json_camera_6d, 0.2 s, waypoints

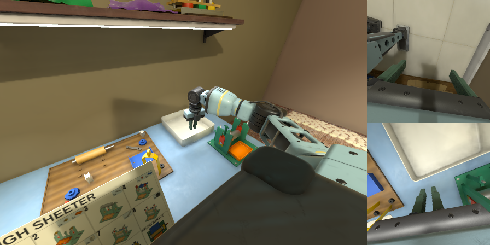R 53 26 737, -5 77 64, 91 -23 35, 15. L -255 997 374, 1 81 59, -83 33 -44, 110. Base. Camera 1442, 0 -81 -59
{"right": {"position": [0.053, 0.026, 0.737], "rotation": [-0.416, -0.595, 0.688, 0.908, -0.231, 0.350], "gripper": 0.015}, "left": {"position": [-0.255, 0.997, 0.374], "rotation": [0.550, 0.486, -0.679, -0.835, 0.329, -0.441], "gripper": 0.110}, "base": [0.000, 0.000, 0.000]}

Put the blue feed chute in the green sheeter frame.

{"right": {"position": [0.004, 0.042, 0.735], "rotation": [-0.393, -0.586, 0.709, 0.919, -0.217, 0.330], "gripper": 0.015}, "left": {"position": [-0.255, 0.997, 0.374], "rotation": [0.551, 0.486, -0.678, -0.834, 0.330, -0.442], "gripper": 0.110}, "base": [0.000, 0.000, 0.000]}
